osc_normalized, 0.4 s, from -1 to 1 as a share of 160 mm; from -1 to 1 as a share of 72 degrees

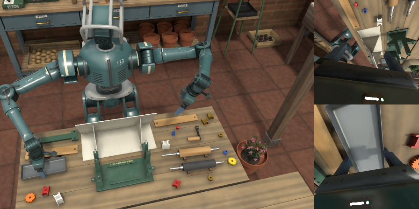R 411 -417 18, 0 1 -100, 100 2 0, 90. L 374 323 315, -22 -37 -90, 87 -50 -1, 110. Base. Camera 1306 -87 1372, -66 20 -73, 25 97 5

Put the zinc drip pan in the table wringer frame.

[0.000, -0.002, 0.069, 0.000, 0.000, 0.000, -0.55, 0.000, 0.000, 0.000, 0.000, 0.000, 0.000, -1.00, 0.000, 0.000, 0.000]
